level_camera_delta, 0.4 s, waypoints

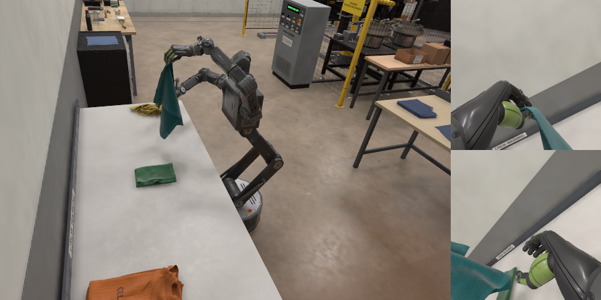R -338 951 1829, 8 9 -99, -100 0 -8, 45, tips 15 17 124, 21 77 126, 4 77 125, -12 77 122, -28 79 109. L -253 571 1579, -61 79 5, 77 58 27, 0, tips 15 -42 123, 21 -58 125, 4 -57 125, -12 -52 122, -27 -55 109. Base. Camera 2001, 5 58 81, 100 -8 0

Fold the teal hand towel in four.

R500500500500500500501t500500500i500499500r500500500l500500500 L500500500500500500499t502484492i499511496m501505498r500500500l500500500 B500500500
